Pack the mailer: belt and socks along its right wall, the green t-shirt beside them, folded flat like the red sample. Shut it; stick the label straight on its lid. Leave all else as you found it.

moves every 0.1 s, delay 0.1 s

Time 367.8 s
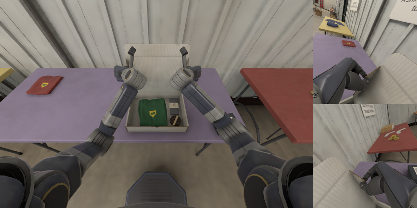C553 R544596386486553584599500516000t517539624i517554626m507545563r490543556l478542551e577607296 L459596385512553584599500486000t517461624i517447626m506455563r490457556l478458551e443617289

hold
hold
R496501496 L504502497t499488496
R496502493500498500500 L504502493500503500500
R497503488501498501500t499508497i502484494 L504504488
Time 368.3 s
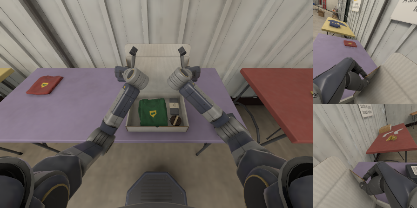C553 R543596385488553584599500514000t517539624i517554626m507545563r490543556l478542551e576607297 L460596384510553584599500488000t517461625i517447626m506455563r490457556l478458551e443617289

R497504485501499501500e504507492 L504505485501502499500
R497506483501499501500e504507491 L504507483501501499500
R497507482502499501500 L504508482501501499500
R496507482 L503509482501502499500
R496508482501499501500 L503509482501502499500
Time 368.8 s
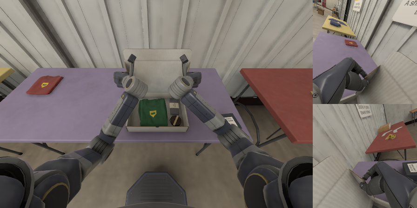C553 R544599377487549586599501514000t517539624i519554626m507545563r490543556l478542551e579611292 L460598376512549586599499487000t517461625i517447626m506455563r490457556l478458551e443622283

R497509482501498501500 L504510482501501499500
R497509482501498501500 L504510482501501499500
R497510483501499501500e502510486 L504511483501502499500
R497510484501499501500e502509486 L503511484501502499500
R497510485501499501500e501509486 L503511485500502499500
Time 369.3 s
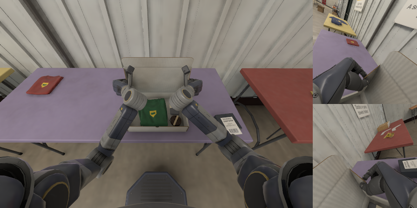C553 R544602368486545588599503515000t517539624i519554626m507545563r490543556l478542551e580617283 L460602367513545589599498487000t516461625i517447626m506455563r490457556l478458551e442628272

R497509487 L504510487500501499500
R497508491500499500500 L504508491500501499500
R496505494 L504506494
hold
L503503499
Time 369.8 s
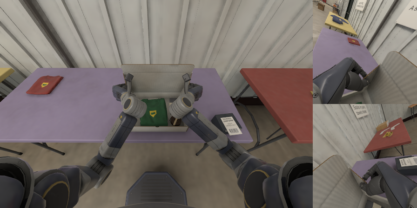C553 R544605363485543589599504514000t517539624i519554626m507545563r490543556l478542551e580621277 L460605362513543589599496487000t516461625i517447626m506455563r490457556l478458551e443631265

R497502499
hold
R497503499 L504503499
R497505497499498500500 L504506497t499487495i501511495
R497508494 L504509494
R497510491499498501500 L504511490499502499500
R497512489500498501500 L504513488500502498500
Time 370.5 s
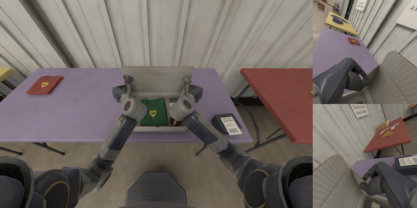C553 R544607362484542589599505515000t517539624i519554626m507545563r490543556l478542551e580622275 L460606361513542590599496487000t516461624i516447626m506455563r490457556l478458551e443631263

R498514487501499500500 L503515487500501499500
R498515486501499501500e499508477 L503516486500501499500
R497516487 L503517486501501499500
R497516487501499501500 L503517486501501499500
R497517487501499501500 L503517487501502499500
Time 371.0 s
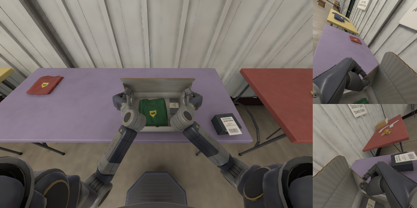C553 R544613355483539591599506515000t517538624i519553626m507545563r490543556l478542551e579627263 L460613354514539591599494487000t515462624i516448626m506455563r490457556l478458551e444634250

R497517488501499501500 L503517488501502499500
R497517488501499501500 L503518488501501499500
R498517489 L503518488501501499500
R498518489500499501500 L503519488500501499500
R498518489501499501500 L503519489500501499500
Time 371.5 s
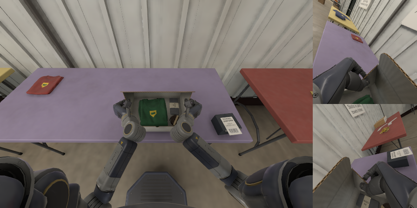C553 R544621349482534592598508516000t516538624i519553626m507545563r490543556l478542551e581629252 L460620347516534593599492486000t515462624i516448626m506455563r490457556l478458551e447634234

R498517491 L502517490501501499500
R498515492500499500500 L502515492
R498511494500499500500 L502512494500501499500
R498508496 L502509496
R498505498499499500500
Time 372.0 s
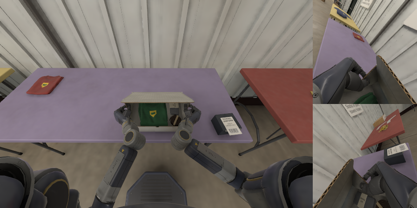C553 R544627345482531593598510516000t516538624i519553626m507545563r490543556l478542551e587626251 L460627343516531594599490486000t515462624i516448626m506455563r490457556l478458551e450632224

R498503499
Rt501510497i500485494
hold
Rt501507498i500489496
Rt501503499i502496499
R499503499t500499500i502501500
R500503500t500498500i501502500
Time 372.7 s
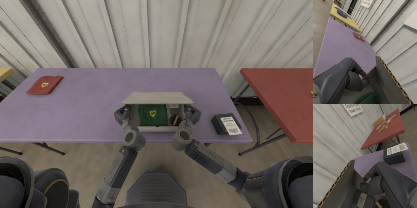C553 R544627344481531593598510516000t516538624i517553626m507545563r490543556l478542551e588626251 L460627343516532594599490486000t515462624i516448626m506455563r490457556l478458551e450632223

R502502500t500496500i501503500
R503502500t500495500i501503500
R503502500t499488500i499513499m500499505r500498504l500498504
R502502500t499483500i498520497m500498507r500499504l500499503
R502502500t499488500i498520496m500499509r500498507l501498506
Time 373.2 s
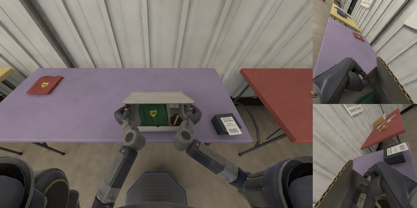C553 R545628345481531593598510517006t516532624i519562627m507544564r490542556l478542551e590625251 L460627343516532593599490486000t515462624i517448626m506455563r490457556l478458551e450632224

Rt500493500i497514496l500500503
Ri497504499m500501505r500500504l500500503 Li502508497
Ri499496502r500500502l500500502
Ri500493503r500500502
hold
